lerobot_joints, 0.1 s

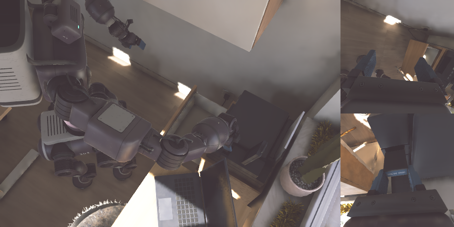R joints 77 56 -91 73 -110 57 -90, 721 -360 457, 21 -21 -95, 71 71 0, 49. L joints 9 70 -52 117 4 -41 -48, 395 358 356, 50 -7 -86, 68 -58 45, 94. Torso joints 206. Camera 356 -801 1825, 8 43 -90, 98 -21 -1
{"right_j1.pos": 76.7, "right_j2.pos": 55.8, "right_j3.pos": -91.3, "right_j4.pos": 72.8, "right_j5.pos": -110.2, "right_j6.pos": 56.6, "right_j7.pos": -89.8, "right_grip.pos": 52, "left_j1.pos": 8.5, "left_j2.pos": 70.1, "left_j3.pos": -51.7, "left_j4.pos": 117.0, "left_j5.pos": 3.7, "left_j6.pos": -40.8, "left_j7.pos": -48.3, "left_grip.pos": 100, "t1.pos": 206.5}

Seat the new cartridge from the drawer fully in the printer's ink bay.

{"right_j1.pos": 76.3, "right_j2.pos": 55.1, "right_j3.pos": -91.3, "right_j4.pos": 71.0, "right_j5.pos": -110.1, "right_j6.pos": 55.8, "right_j7.pos": -90.6, "right_grip.pos": 41, "left_j1.pos": 8.5, "left_j2.pos": 70.1, "left_j3.pos": -51.7, "left_j4.pos": 117.1, "left_j5.pos": 3.6, "left_j6.pos": -40.8, "left_j7.pos": -48.2, "left_grip.pos": 100, "t1.pos": 206.5}
